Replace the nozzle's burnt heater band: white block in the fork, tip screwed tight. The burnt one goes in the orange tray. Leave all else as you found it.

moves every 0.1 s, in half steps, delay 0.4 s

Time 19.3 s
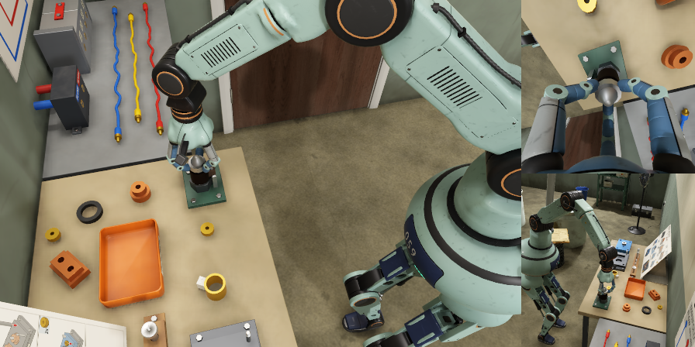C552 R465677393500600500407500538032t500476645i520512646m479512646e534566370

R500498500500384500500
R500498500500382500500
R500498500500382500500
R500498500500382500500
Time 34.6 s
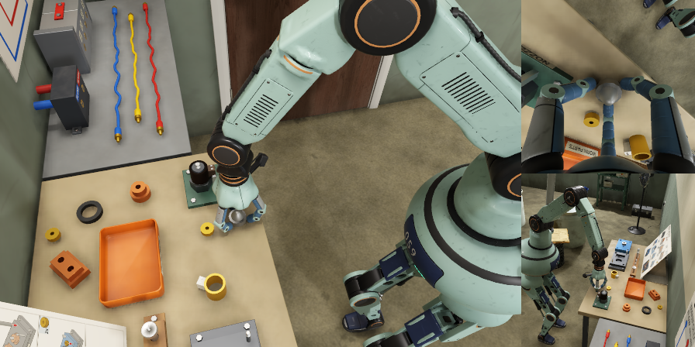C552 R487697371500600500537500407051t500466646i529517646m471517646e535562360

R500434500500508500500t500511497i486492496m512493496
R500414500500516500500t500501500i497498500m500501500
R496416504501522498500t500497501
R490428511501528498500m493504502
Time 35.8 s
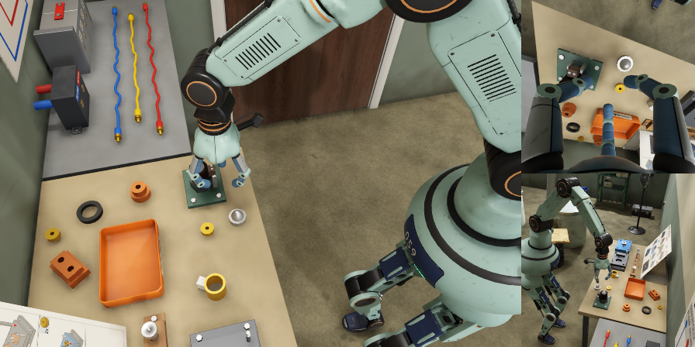C552 R475669384500600500491500400053t500466647i530517646m470517646e543554363

R484546514
R496550504t500505500i496498500m504498500
R500542500
R500528500t500505500i496498500m504498500
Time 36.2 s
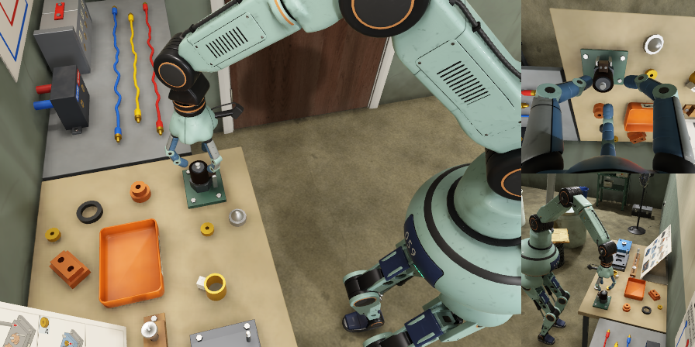C552 R466673393501600500472500404053t500466647i530517646m470517646e535564369

R500514500t500505500i496498500m504498500
Rt500505500i496498500m504498500
Rt500505500i496497500m504498500
Rt500500499i496497500m499500500
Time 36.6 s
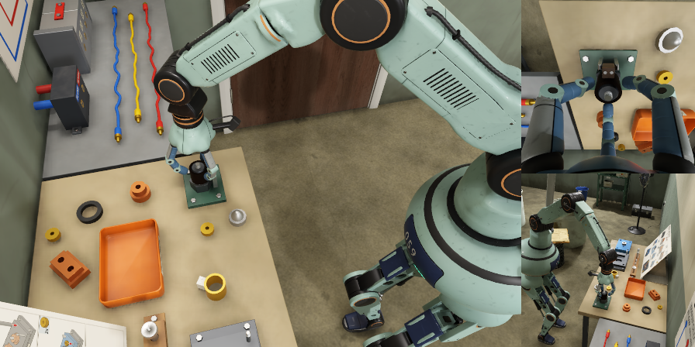C552 R465682393501600500471500404045t500470647i526515646m474515646e532569370

Rt500506497i493496497m507495497
Rt500512495i486492493m515491493
R500496500m516491493
R500478500t500512496
R500458500
R500438500
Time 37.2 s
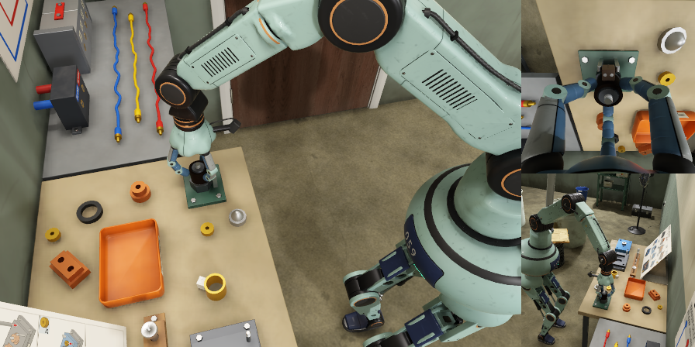C552 R465682393500600500472500404037t500474646i523513646m476514646e532569370

R499428497
R492438485t500513495i485492493m517490492
R482456469500498500500t500514494i483491492m519489491
R465482445500494500500t500516494i481490491m521487490
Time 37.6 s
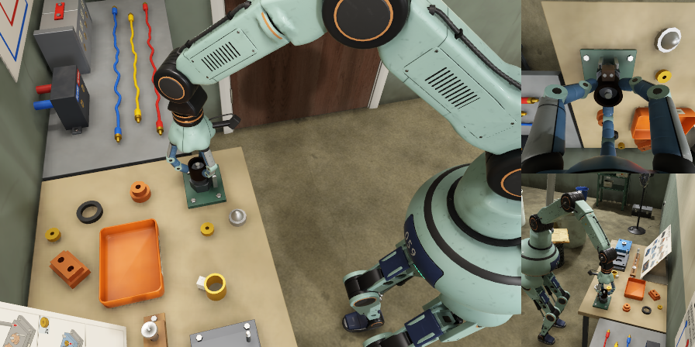C552 R465674393500600500472500404037t500475646i523513646m476514646e535565370

R452504421500490500500
R440516404498486499500t500515494m520487490
R436518395498484499500i480491491
R434518389500484500500
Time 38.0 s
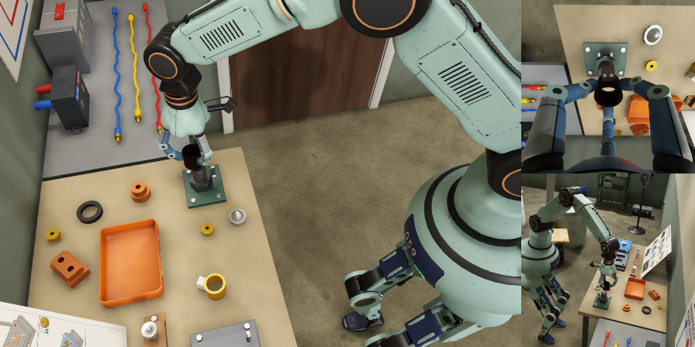C552 R462664389500600500473500404036t500475646i523513646m476514646e536562366

R435518392499484502500
R440518404499484502500
R450520415499488502500
R464528438499492502500
